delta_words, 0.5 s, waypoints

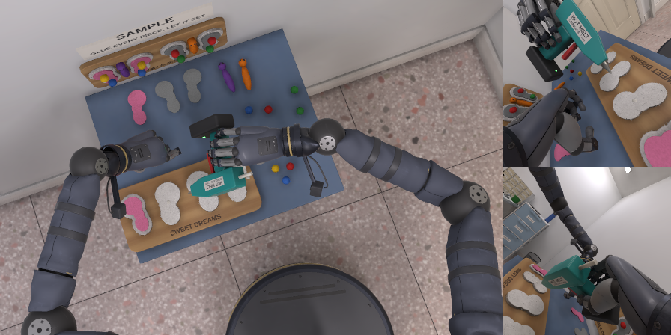R -65 1227 199, -71 70 5, -69 -69 -23, 22, tips 15 26 125, 21 64 125, 4 63 125, -13 61 122, -29 60 109. L -219 1336 210, -3 99 10, -94 0 -34, 20, tips 17 -23 106, 17 -72 108, 6 -43 74, -10 -40 66, -21 -39 60. Base. Camera 2164, 0 99 14, 100 0 0

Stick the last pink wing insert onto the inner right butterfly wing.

R right 55 up 8 away 22 tipaway 0 close 15t499534487i499486495m500493497r501495498l500499500 L left 44 down 8 away 105 tipaway 15 tipleft 6 close 1t500500500i500501500m500500500r500500500l500500500 B500500500
